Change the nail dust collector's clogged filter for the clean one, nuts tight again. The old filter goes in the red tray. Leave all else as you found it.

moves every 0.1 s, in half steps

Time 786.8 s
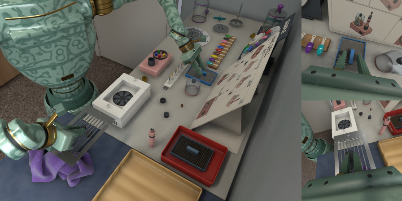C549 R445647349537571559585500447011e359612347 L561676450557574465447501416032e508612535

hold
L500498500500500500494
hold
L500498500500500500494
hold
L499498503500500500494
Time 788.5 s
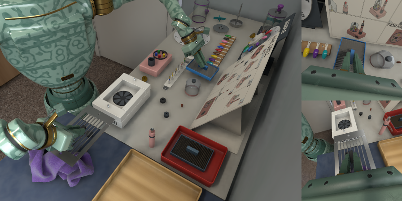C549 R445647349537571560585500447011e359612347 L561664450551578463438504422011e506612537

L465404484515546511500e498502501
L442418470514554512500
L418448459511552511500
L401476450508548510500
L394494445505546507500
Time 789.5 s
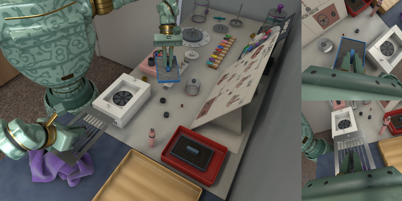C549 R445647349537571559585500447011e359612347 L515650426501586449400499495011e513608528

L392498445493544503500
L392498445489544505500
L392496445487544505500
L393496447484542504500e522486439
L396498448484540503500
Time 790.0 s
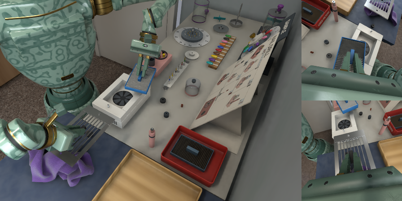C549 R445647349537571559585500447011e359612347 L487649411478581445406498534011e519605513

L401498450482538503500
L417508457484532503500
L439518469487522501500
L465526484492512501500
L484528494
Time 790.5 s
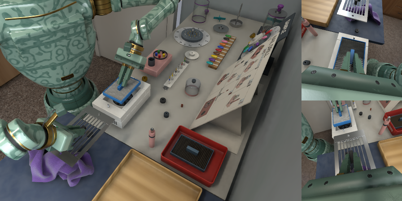C549 R445647349537571559585500447011e359612347 L471653403465574443416501554011e522606500

L496518500
hold
hold
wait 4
L500500500
L500506500
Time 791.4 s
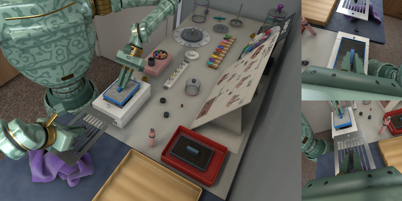C549 R445647349537571559585500447011e359612347 L470655403465574443416501553011e522607499

L500510500
L500510500502500499500
L499508503
L499510503
L501510502
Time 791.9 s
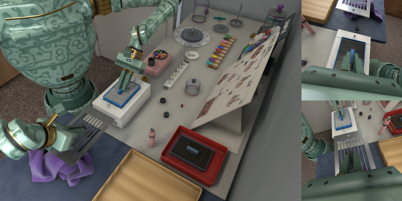C549 R445647349537571559585500447011e359612347 L470658403465575444416501554011e523608498

L500510500
L498510501
L498510501
L501508502
L501508502
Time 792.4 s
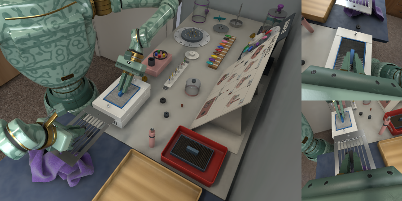C549 R445647349537571559585500447011e359612347 L471661403465575444416501554011e523609498

L501510502
L498510501
L498510501
L500508500
L501510502
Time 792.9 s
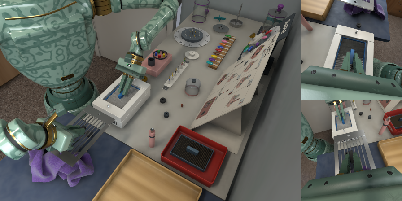C549 R445647349537571559585500447011e359612347 L470664403465575444416500554011e523610498

L501510502
L500508500
hold
hold
hold
L500498500
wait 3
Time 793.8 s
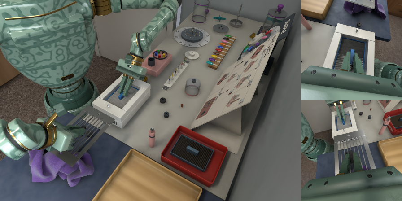C549 R445647349537571560585500447011e359612347 L471665403464575444416500554011e523610498

L500500500500500500517
hold
hold
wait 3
R503498507 L499490503
R510500524 L499470503503496501500
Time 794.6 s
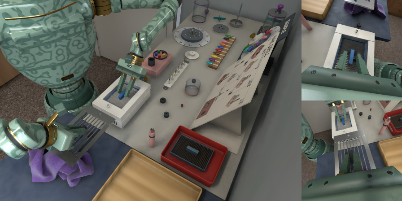C549 R446647350537571559585500447011e359612347 L471664403465575444415500553028e523610498

R519500544 L503450503513488505500
R529502564 L513440505531470511500
R538502580 L534444509543454514514
R542502589 L567464511547448513500
R540502590 L596486512543446510500
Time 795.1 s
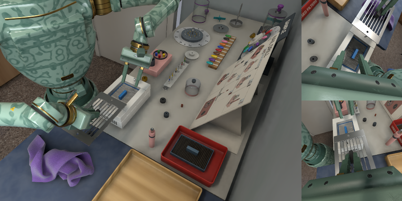C549 R454648367537572559585500447011e362615348 L479652404473586457405481523042e523603495

R540502590 L607498512542444506500e500480494
R540502590 L609502511541442504500e499476487
R538504586 L607506512542438502500
R534508577 L598518511540436498500
R529512564 L578542511538434493500
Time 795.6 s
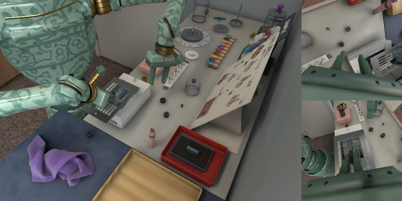C549 R464650389537572559585500447011e371618351 L506654407486597480409480463042e522599491

R523512549 L556558509533438491500
R514510533 L529562507526448489500
R507506521 L511558506520460490500
R502502510 L503544503514472492500
L501526502508484494500
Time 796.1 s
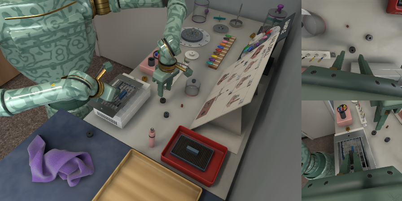C549 R468653398537571560585500447011e376620354 L514669409499600499434499425042e522601481

L499510503503492497500
hold
L499500503500500500500
hold
hold
L500498500
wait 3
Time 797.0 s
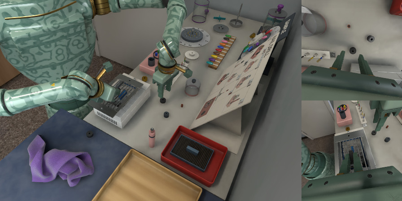C549 R468653397537571560585500447011e376620354 L514670409500600500435500424042e522601480

R502498504
R503498507498500501500
R505498511
R505498511
R504500509
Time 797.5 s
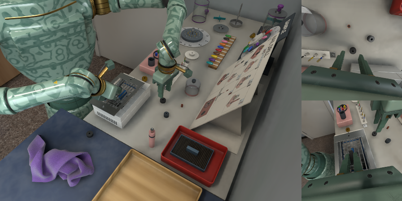C549 R469653399537572559585500447011e377620354 L514670409500600500435500424042e522601480

R504500509
R505498511499500498500
R505498511
R504498509
R504498509
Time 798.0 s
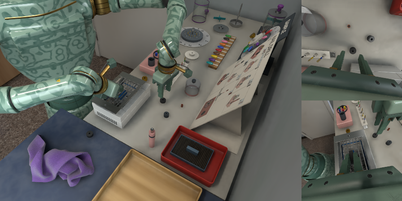C549 R470653402537572559585499447011e379620355 L514670409500600500435500424042e522601480

R506498508
R506498510
R505500511
R504500509
R503502507
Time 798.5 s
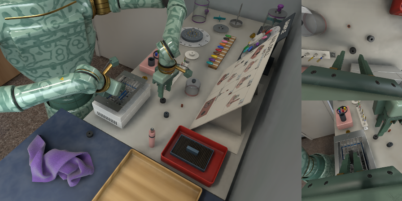C549 R472654404537572559585499447011e381620356 L514670409500600500435500424042e522601480

R502506504
R499508503
R498508501
R498508501
R498508501
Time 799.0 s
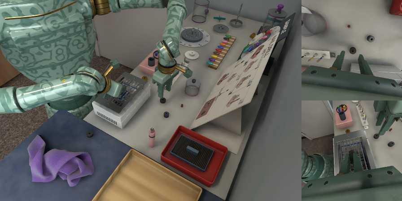C549 R472656404537572559585499447011e381622357 L514670409500600500435500424042e522601480

R498510501
R498510501
R498508501
R500508500498500501500
hold
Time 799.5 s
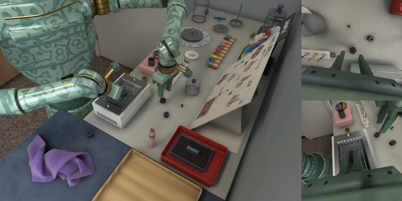C549 R472659404537572559585499447011e381623357 L514670409500600500435500424042e522601480

R498502501
hold
hold
R498498501500500500500
hold
hold
hold
R501500502500500500517
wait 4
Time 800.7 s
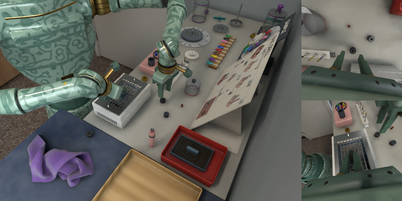C549 R472659404537572559585499447019e381623357 L514670409500600500435500424042e522601480

hold
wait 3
R498498501
R498492501498500501500
R498474501
R496458495494500502500
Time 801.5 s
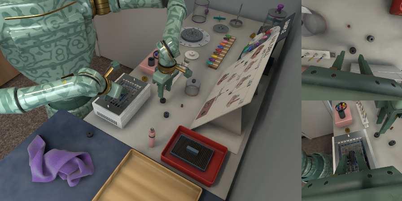C549 R472657404537573558585499447028e381622357 L514670409500600500435500424042e522601480

R484456478483498507500
R470462459475496513514
R452478438472496516500
R439492422472496516500
R433502413472494516500
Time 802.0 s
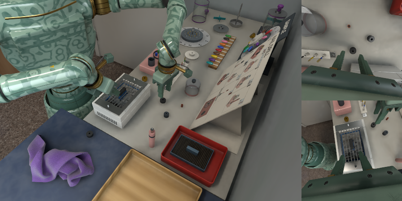C549 R463649392527586542586497450042e377607353 L514670409500600500435500424042e522601480

R432504411470494517500
R432506411468494518500
R434514415468494518500
R444536428467494520500
R458556446467494520500
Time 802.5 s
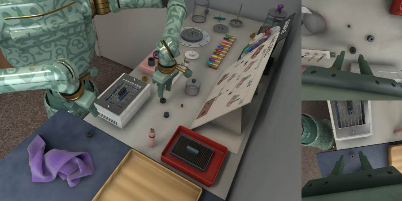C549 R446654370511598517589498455042e368596350 L514670409500600500435500424042e522601480

R476564469473494518500
R490556487479496513500
R496544495486498508500
R497528499492498506500
R498514501
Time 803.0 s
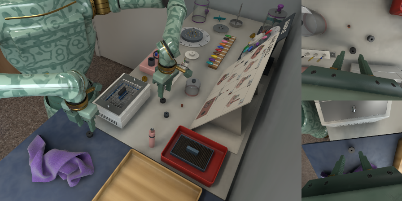C549 R443666365501600501591500458042e373598352 L514670409500600500435500424042e522601480

R498504501498500501500
hold
hold
hold
R501516502 L497516499
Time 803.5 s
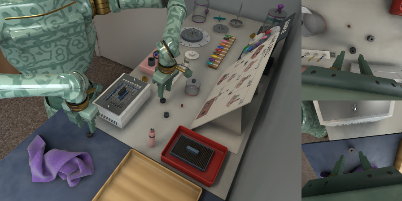C549 R443668365500600500591500458042e373598352 L514670409500600500435500424042e522601480

R499534503 L495534498
R499544503 L495544498
R501542502 L495542498
R499536503 L497534499
R499524503 L500524500
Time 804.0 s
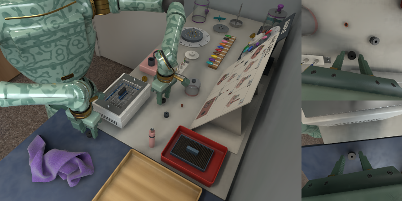C549 R443678365500600500591500458042e374604352 L513680408500600500435500424042e522606478

R498512501
L498502501
R500498500
R500498500500500500495 L500500500500500500495
hold
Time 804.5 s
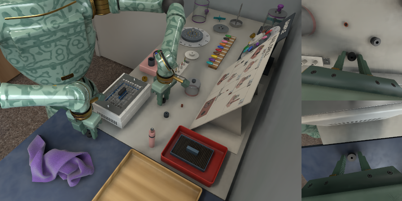C549 R443679365500600500591500458037e375605352 L513682408500600500435500424037e522607478

R498498501500500500495 L499498503500500500495
hold
R499498503500500500495 L500498500500500500495
hold
R500500500500500500495 L498500501500500500495
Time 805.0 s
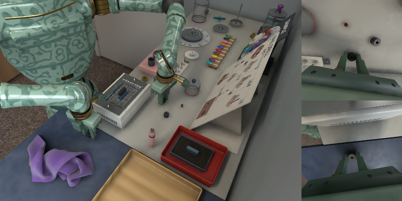C549 R443679365500600500591500458024e375605352 L513681408500600500435500424024e522607478

hold
R500500500500500500495 L499498503500500500495
hold
R498500501500500500495 L500498500500500500495
R498500501500500500504 L500500500500500500504
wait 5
L500500500
hold
hold
R501482502500498500500 L498478501500486500500
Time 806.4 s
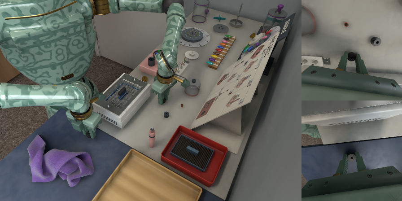C549 R443679365500600500591500458023e375605352 L513682408500600500435500424024e522607478

R501462502 L498452501500468500500
R500438500500496500500 L496422502500452500500
R501424502 L493406503500440500500
R505416507500494500500 L480406509503430501500
R510414513500494500500 L463418515503422501500
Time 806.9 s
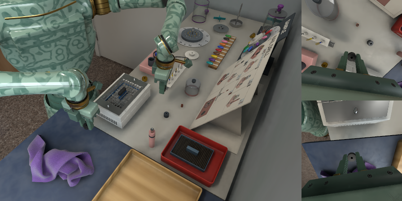C549 R444663366500600500592500461023e373595353 L512662409500600500476500403024e522600481

R525424529500492500500 L440438523503420501500
R538444543500492500500 L424462530503422501500e499488509
R548470552500494500500 L413482535503428501500
R548490553500494500500 L408494534501434502500
R544504547 L417504530501446502500
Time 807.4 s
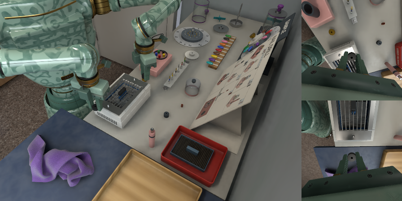C549 R453651377499600500595501467023e384588360 L492653416501600499544499410024e522598482

R535506537499496498500 L435508525501456502500
R524506527 L453510518501466502500
R514506518 L470510511501476502500
R508504508 L485506506501488502500
L493502503
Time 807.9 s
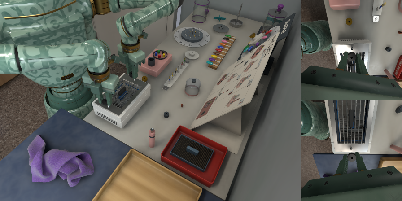C549 R460653383500600500595500469023e390589364 L481655420500600500567500426024e522601480

L498500501500500500500
hold
R498500501
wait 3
R500500504 L499500503
R501502508 L502502506
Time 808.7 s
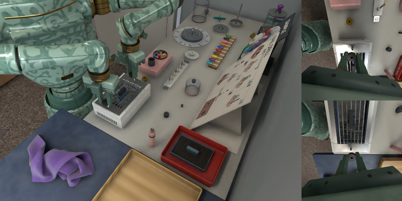C549 R460653383500600500595500469023e390590364 L481655420500600500567500426024e522601480

R502504510500498500500 L505504507
R502504510 L508504508
R501504508 L507506506
R501504508 L505506507502500499500
R500506506 L504506505
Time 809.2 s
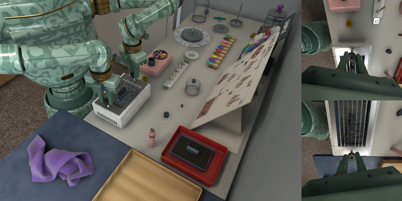C549 R460655385500600500595500470023e391590365 L482657422500600500567500426024e523602483

R500510504 L501508502
R499510503 L500510500
R499510503 L500510500
R498510501 L499510503
R498510501 L499510503
